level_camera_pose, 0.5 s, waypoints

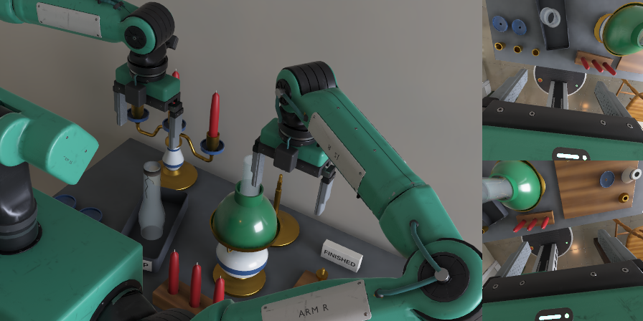R 142 734 873, 0 100 0, 85 0 -52, 110. L -112 738 1032, 0 100 0, 85 0 -52, 110. Camera 1105, 5 61 79, 100 -8 0
R535683468500600500585500448110 L472684508500600500585500448110

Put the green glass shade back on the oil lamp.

done
